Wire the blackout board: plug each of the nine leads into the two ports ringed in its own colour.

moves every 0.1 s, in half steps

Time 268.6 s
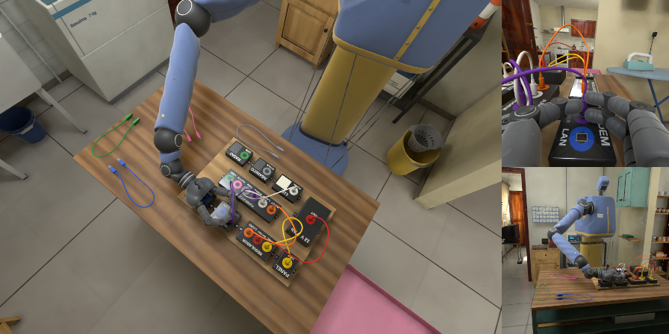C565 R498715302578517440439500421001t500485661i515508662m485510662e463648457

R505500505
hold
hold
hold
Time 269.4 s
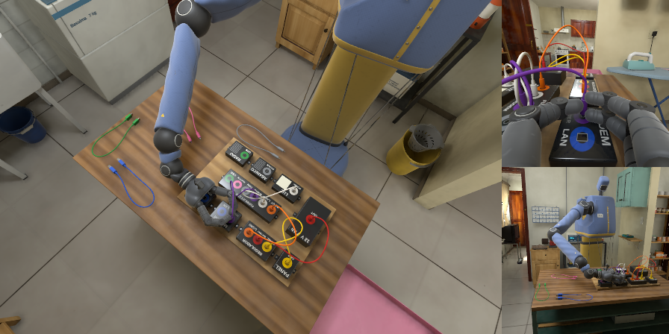C565 R498715302578517440439501421001t500485661i515508662m485510662e463648457

R505520503
R505524505
R503528505
R503534505
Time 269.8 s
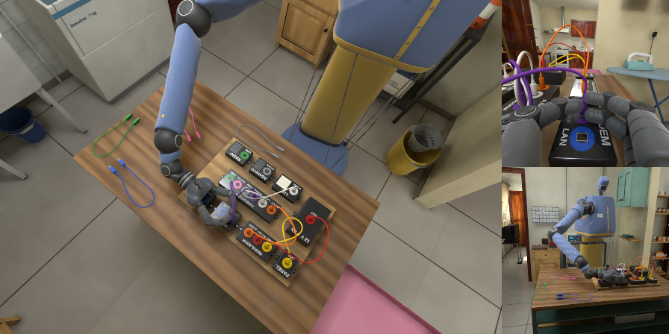C565 R499715302578517440439500421001t500485661i515508662m485510662e463648456

R505538505
R505542505
R500500498500500500500
hold
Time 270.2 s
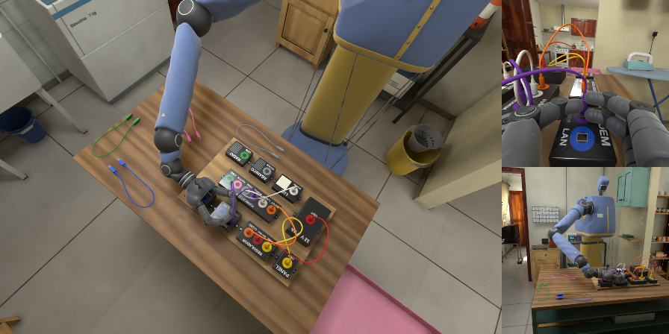C565 R499715302578518440439499421001t500485661i515508662m485510662e463648456

hold
hold
hold
hold
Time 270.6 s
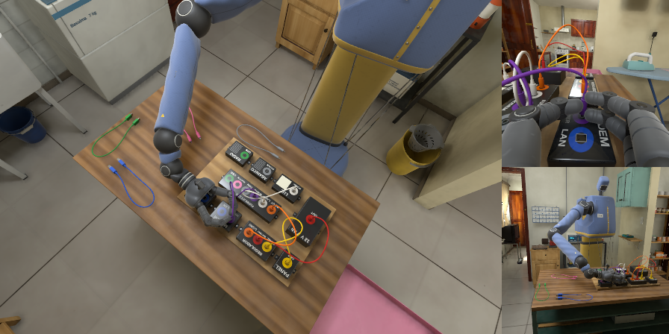C565 R498715302578517440439500421001t500485661i515508662m485510661e463648457

R502492500
R502482502
R501472504500500498500
R502472509i500484489m500482489
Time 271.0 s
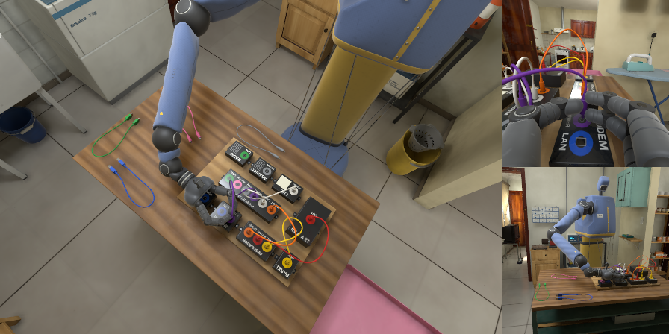C565 R498712302578517440439501421001t500485661i515508662m485510662e462647458

R502480509t500518488i500487491m500485491
hold
Rt500517489
hold
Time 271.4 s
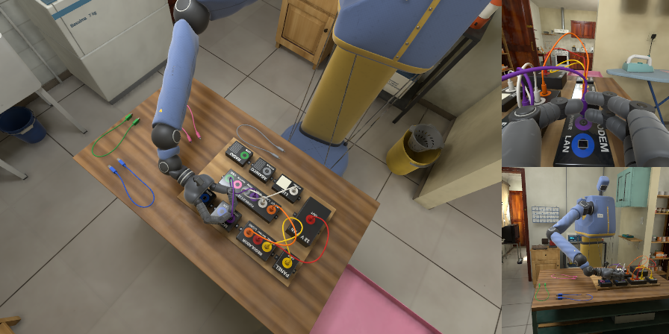C565 R498710303578517440439501421002t500485661i515508662m485510662e462647459

hold
hold
hold
hold
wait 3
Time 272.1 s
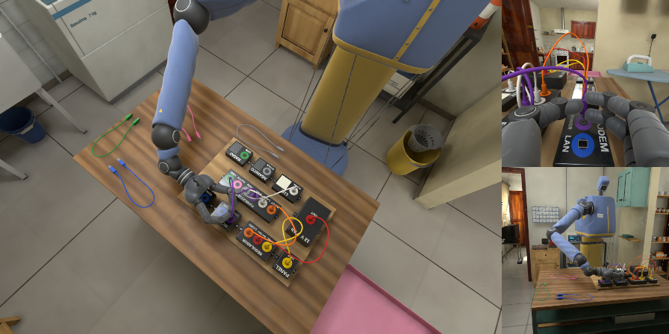C565 R498710303578516440439501421002t500485661i515508662m485510662e462647459

hold
hold
hold
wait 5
R504484501500500502500
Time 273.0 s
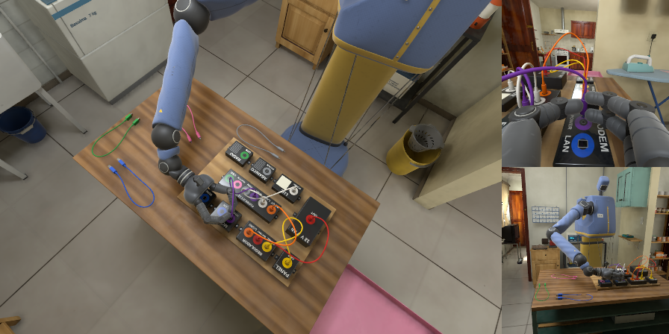C565 R498710303578517440439501421002t500485661i515508662m485510662e462647459

R502466500501498506500
R493440496500496518500
R482424490502494531500t500518488
R467434483507494538500t500520487i500485490m500483490
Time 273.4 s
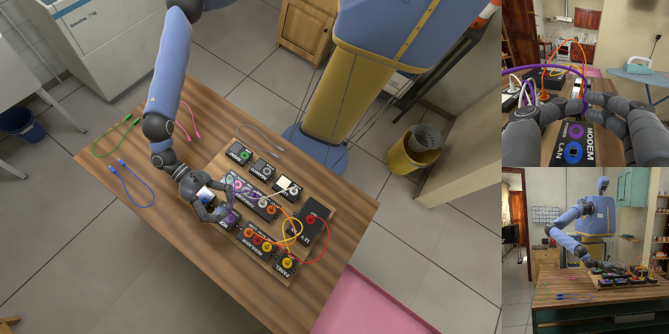C565 R495699301576529442442492419002t500485661i515508662m485510662e458637459

R449456477512498543500t500518488i500487491m500484491
R438472473513500546500t500520487i500485490m500483490
R433484470515500546500t500522485i500484489m500482489
R425492466519500547500t500522484i500483488m500481488
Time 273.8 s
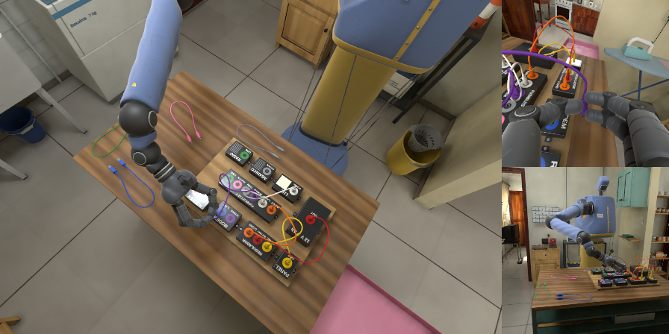C565 R481695295563556446446482418002t500485661i515508662m485510662e454619450

R425504466522498551500
R439520471529492559500e528412383
R455540479533488566500
R475552485538482565500
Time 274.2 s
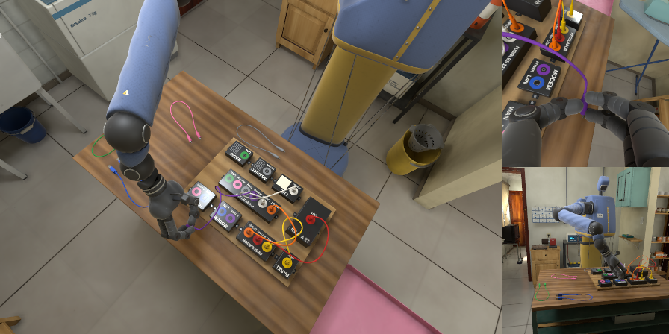C565 R468701290540583461457479412001t500485661i515508662m485510662e458603430

R493568494540478563500
R502574498539478559500
R506580501538480555500e597492354
R506580501537480550500
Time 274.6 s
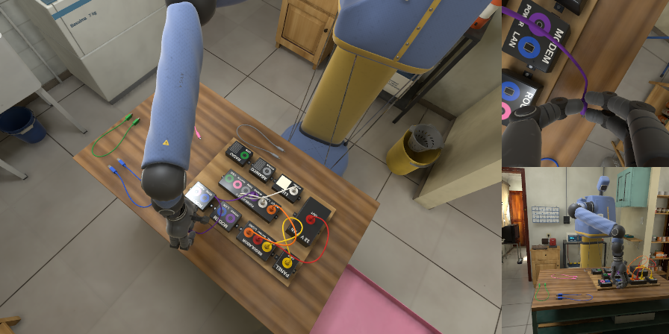C565 R465719291502600493481493402001t500485661i515508662m485510662e474596403

R508562500525486538500
R508542502514494521500
R503520505t500521485
Rt500520487i500485490m500483490
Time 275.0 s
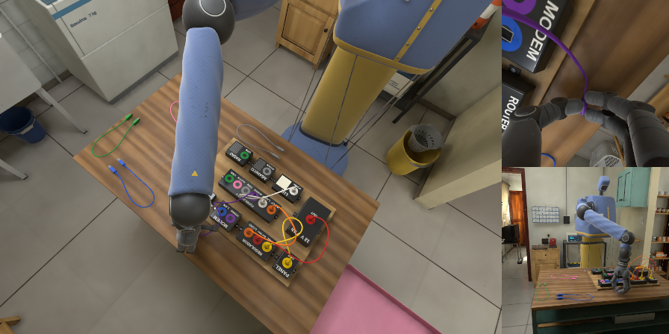C565 R465727291489599502486500401001t500485661i515508662m485510662e484599390

Rt500517489i500487491m500485491
hold
hold
hold
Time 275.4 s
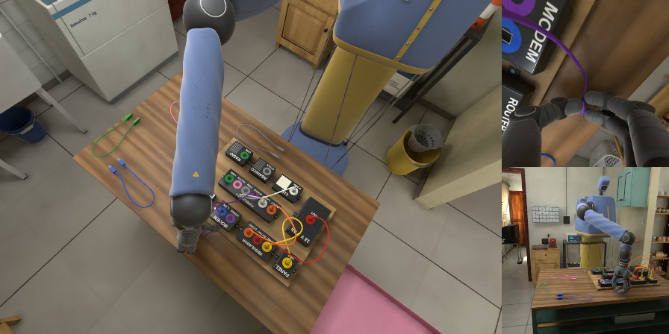C565 R465727290489599502486500401002t500485661i515508662m485510662e485599390

hold
hold
hold
R501496504
hold
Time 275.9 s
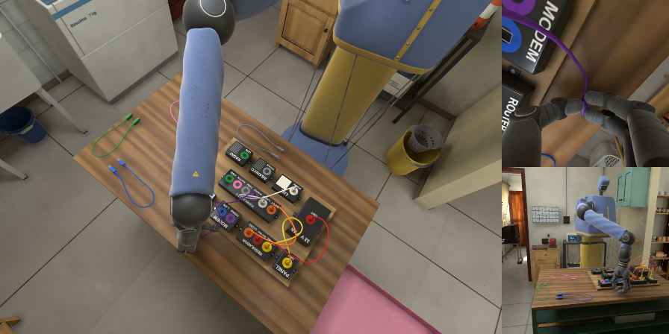C565 R465727291489599502486500401002t500485661i515508662m485510662e485599390

hold
hold
hold
R504500503
R504504503
